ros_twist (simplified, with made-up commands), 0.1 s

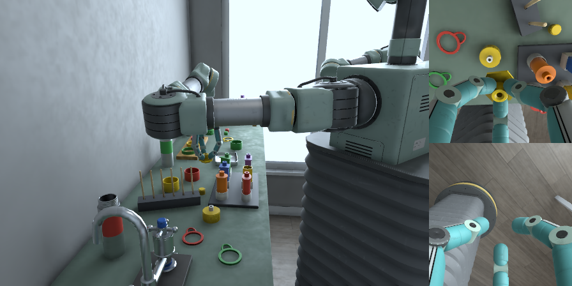R 416 -254 210, -1 0 -100, -38 -93 0, 31, tips 0 -24 147, 20 12 146, -20 12 146. L 408 338 218, 0 0 -100, 98 -21 0, 12, tips 0 13 146, 13 -7 146, -13 -8 146. Base. Camera -372 778 546, 81 -50 -31, -53 -85 -2

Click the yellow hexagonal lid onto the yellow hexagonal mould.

right_twist: {linear: {x: 0.000, y: -0.003, z: -0.001}, angular: {x: 0.00, y: 0.00, z: 0.00}}
right_gripper: {position: 0.030}
right_thumb: {thumb_x: 0.000, thumb_y: 0.000, thumb_z: 0.000}
right_index: {index_x: 0.000, index_y: 0.000, index_z: 0.000}
right_middle: {middle_x: 0.000, middle_y: 0.000, middle_z: 0.000}
left_twist: {linear: {x: 0.073, y: -0.230, z: 0.002}, angular: {x: 0.03, y: 0.01, z: -0.03}}
left_gripper: {position: 0.000}
left_thumb: {thumb_x: 0.000, thumb_y: 0.000, thumb_z: 0.000}
left_index: {index_x: 0.000, index_y: 0.000, index_z: 0.000}
left_middle: {middle_x: 0.000, middle_y: 0.000, middle_z: 0.000}
cmd_vel: {linear: {x: 0.000, y: 0.000}, angular: {z: 0.00}}
